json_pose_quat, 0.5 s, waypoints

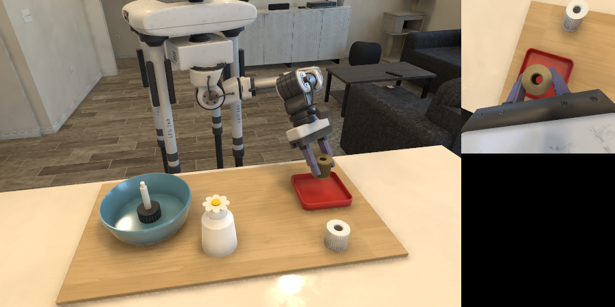R 756 120 1009, 55 13 -82, 22 -97 0, 46. Camera 1258 -332 1450, -79 31 -52, 39 92 -4
{"arm": {"position": [0.756, 0.120, 1.009], "rotation": [0.035, -0.948, -0.108, -0.296], "gripper": 0.046}}

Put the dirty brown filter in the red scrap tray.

{"arm": {"position": [0.758, 0.127, 0.988], "rotation": [0.037, -0.947, -0.116, -0.296], "gripper": 0.040}}
